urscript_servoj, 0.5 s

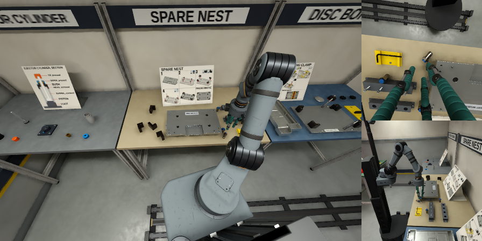R joints 59 -26 29 121 -9 35 -77, 407 -309 90, 0 -1 -100, -57 82 -1, 39. Torso joints 817. Base. Head -17 52. Camera 12 147 785, 59 -18 -78, -29 -96 0
servoj([1.0259, -0.4495, 0.5041, 2.1117, -0.1632, 0.6047, -1.3359])
rq_move(177)
set_torso([0.817])
set_base([0.000, 0.000, 0.0000])
set_head([-0.2908, 0.9010])

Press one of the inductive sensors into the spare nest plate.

servoj([1.0200, -0.4983, 0.5373, 2.1209, -0.1420, 0.5657, -1.5039])
rq_move(178)
set_base([0.000, 0.000, 0.0001])
